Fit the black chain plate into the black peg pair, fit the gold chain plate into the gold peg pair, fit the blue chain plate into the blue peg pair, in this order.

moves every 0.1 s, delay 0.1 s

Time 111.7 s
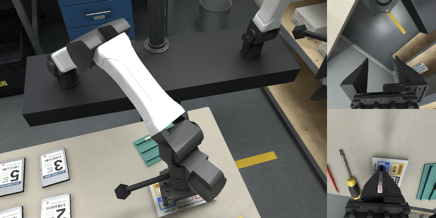C553 R503678309512599490477512596008 L593635365502600500544499590075

hold
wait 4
R500499501
R499496501
R497488502
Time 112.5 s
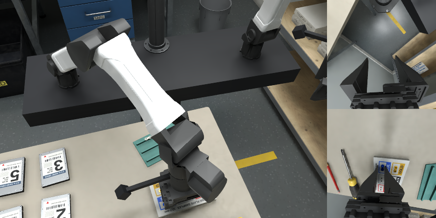C553 R503678308512599490477513596018 L593635365502600500544499590075

R493481504
R485470508
R477463513
R465461519
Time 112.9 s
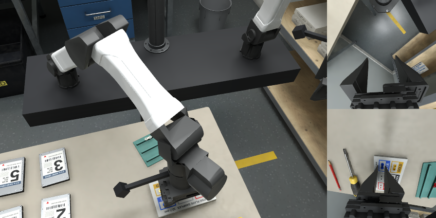C553 R502674308513599489477513596018 L593635365502600500544499590075

R457463524501499501500
R453469525
R454476525500498500500
R462484520
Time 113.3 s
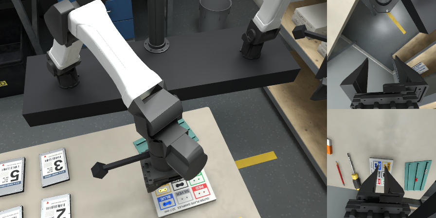C553 R491662314512599489478513597018 L593635365502600500544499590075

R472490514
R485494506
hold
hold
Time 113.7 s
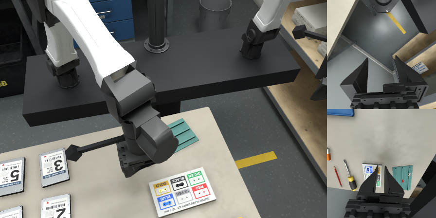C553 R479658320511599490478512597018 L593635365502600500544499590075

hold
R503499498499498498500
hold
hold
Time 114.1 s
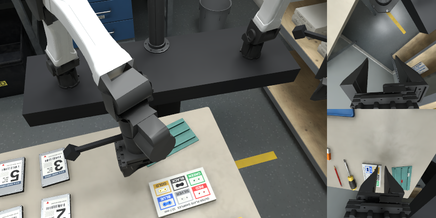C553 R479658320512599490477513596018 L593635365502600500544499590075

hold
hold
hold
hold
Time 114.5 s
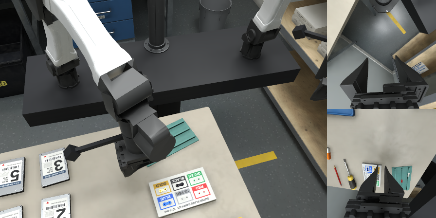C553 R479658320512599490477513596018 L593635365502600500544499590075

hold
hold
hold
hold
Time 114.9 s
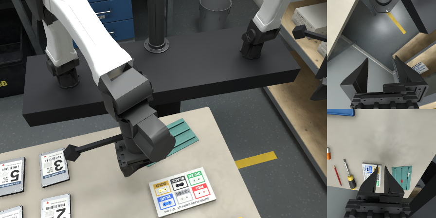C553 R479658320512599490477513596018 L593635365502600500544499590075

done
